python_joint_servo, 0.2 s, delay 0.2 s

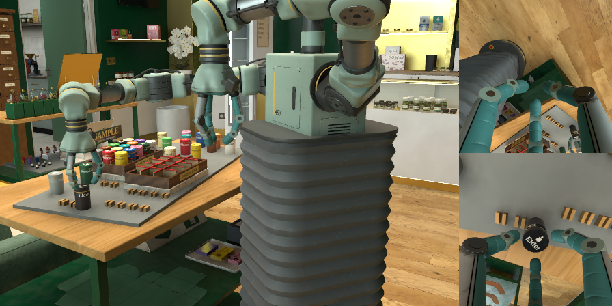R joints 86 19 -89 49 -126 106 55, 656 -199 96, 0 0 -100, -52 85 0, 51, tips 0 -34 146, 29 17 147, -29 17 146. L joints 139 49 -125 118 149 -97 -61, 398 255 291, 0 0 -100, 85 53 0, 26, tips 0 21 147, 18 -10 147, -18 -11 147. Torso joints 397. Base. Camera 685 1097 470, -34 -91 -23, -94 35 0
right.servo_j([1.506, 0.339, -1.555, 0.856, -2.203, 1.844, 0.959])
right.gripper.move(0.051)
right.move_thumb(0.000, -0.034, 0.146)
right.move_index(0.029, 0.017, 0.147)
right.move_middle(-0.029, 0.017, 0.146)
left.servo_j([2.430, 0.850, -2.176, 2.067, 2.602, -1.699, -1.056])
left.gripper.move(0.026)
left.move_thumb(0.000, 0.021, 0.147)
left.move_index(0.018, -0.010, 0.147)
left.move_middle(-0.018, -0.011, 0.147)
torso.move(0.397)
base.move(0.000, 0.000, 0.000)

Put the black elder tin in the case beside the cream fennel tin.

right.servo_j([1.475, 0.333, -1.548, 0.839, -2.204, 1.811, 0.969])
right.move_thumb(0.000, -0.033, 0.146)
right.move_middle(-0.029, 0.016, 0.146)
left.move_middle(-0.018, -0.011, 0.146)
